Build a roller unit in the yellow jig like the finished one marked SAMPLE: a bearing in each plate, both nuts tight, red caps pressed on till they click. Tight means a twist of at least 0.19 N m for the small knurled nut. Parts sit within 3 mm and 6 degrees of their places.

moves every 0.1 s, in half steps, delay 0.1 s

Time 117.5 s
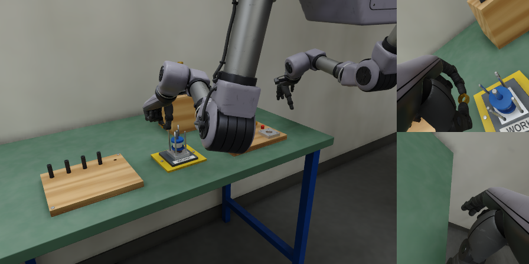C524 R591610567520597510484493598096t515488623i526605624m505606625r484606622l460602603e625558466 L469601482500600500557501418005t515468608i522440609m505455563r488458556l472461551e510563385

L541504526498510499500
L521504512500504500500
L506502502
L500500500501500498500
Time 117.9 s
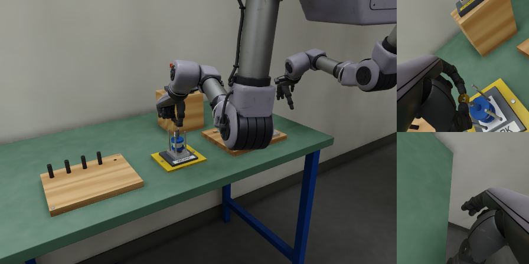C524 R591610567520597510484493598096t515488623i526605624m505606625r484606622l460602603e625558466 L476602487500600500552500414005t515468608i522440609m505455563r488458556l472461551e520565392

hold
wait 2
L500502500
L498506499
L497510501499500502500
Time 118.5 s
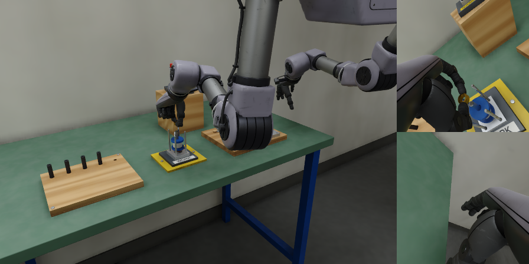C524 R591610567520597510484493598096t515488623i526605624m505606625r484606622l460602603e625558466 L476602487501600500552500415005t515468608i522440609m505455563r488458556l472461551e520565392

L497510501
L500510500
L500510500
L500510500
